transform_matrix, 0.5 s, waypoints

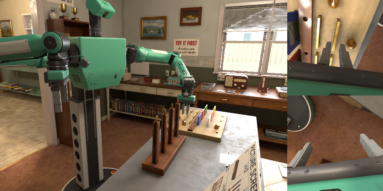R 437 -411 320, 0 0 -100, 82 -58 0, 110. L 454 409 84, 0 0 -100, -96 -28 0, 18. Base. Camera 1106 -704 527, -66 71 -25, 73 68 1
right matrix: 0.578 0.816 0.000 0.437 0.816 -0.578 0.000 -0.411 0.000 0.000 -1.000 0.320; gripper: 0.110
left matrix: 0.279 -0.960 0.001 0.454 -0.960 -0.279 -0.003 0.409 0.003 0.000 -1.000 0.084; gripper: 0.018
base: 0.000 0.000 0.000

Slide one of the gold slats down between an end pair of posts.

right matrix: 0.578 0.816 0.000 0.436 0.816 -0.578 0.000 -0.410 0.000 0.000 -1.000 0.320
left matrix: 0.279 -0.960 0.001 0.454 -0.960 -0.279 -0.004 0.408 0.004 0.001 -1.000 0.050
